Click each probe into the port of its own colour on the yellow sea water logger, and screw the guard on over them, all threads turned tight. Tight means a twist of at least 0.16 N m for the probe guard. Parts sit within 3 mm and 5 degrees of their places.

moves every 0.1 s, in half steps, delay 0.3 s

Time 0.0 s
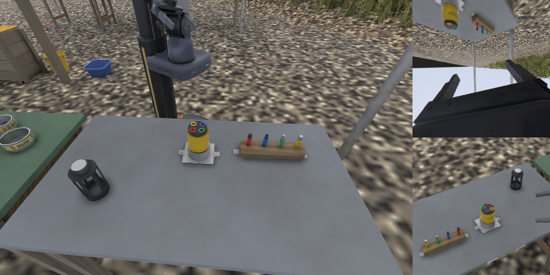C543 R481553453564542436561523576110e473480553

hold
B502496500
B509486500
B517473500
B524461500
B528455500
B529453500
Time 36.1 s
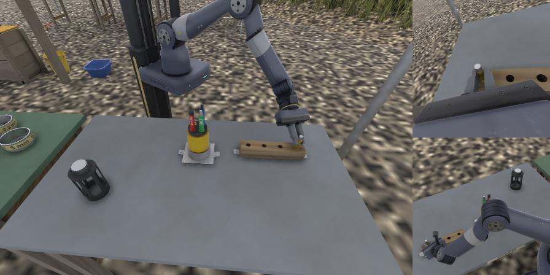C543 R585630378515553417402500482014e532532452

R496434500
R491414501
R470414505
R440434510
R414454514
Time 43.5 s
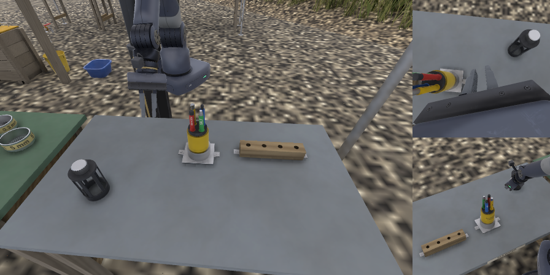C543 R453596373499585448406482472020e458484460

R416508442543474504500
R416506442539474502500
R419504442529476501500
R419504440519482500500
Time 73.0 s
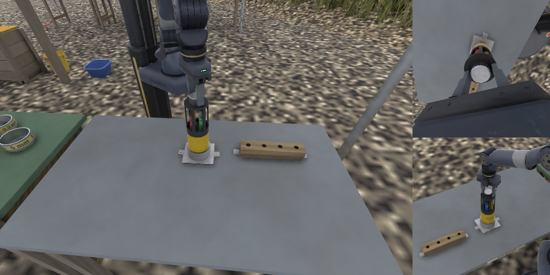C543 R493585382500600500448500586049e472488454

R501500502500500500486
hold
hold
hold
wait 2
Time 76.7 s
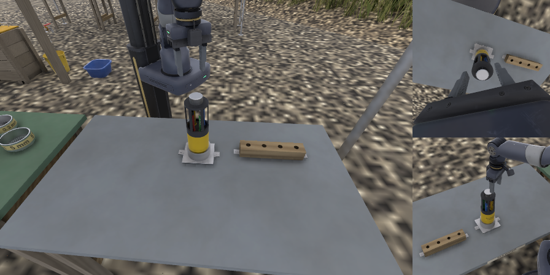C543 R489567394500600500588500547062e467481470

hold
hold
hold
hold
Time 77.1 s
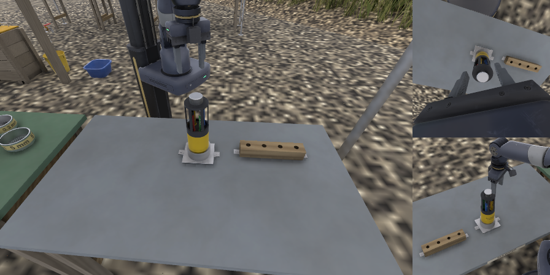C543 R489567396500600500588500547062e467480472

hold
hold
hold
hold
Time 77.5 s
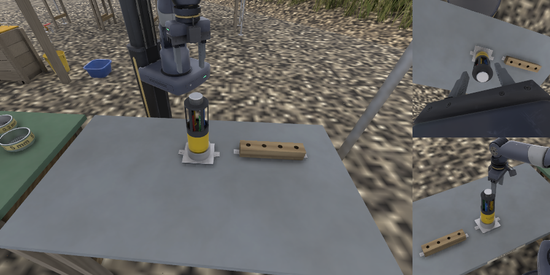C543 R489567396500600500588500547062e467480472

hold
hold
hold
hold
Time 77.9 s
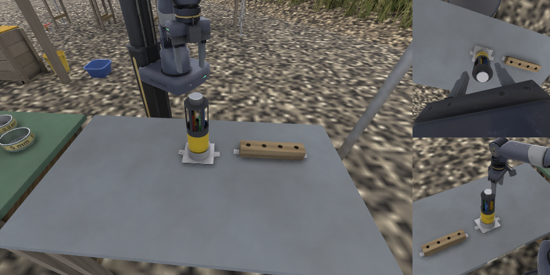C543 R489567396500600500588500547062e467480472

done
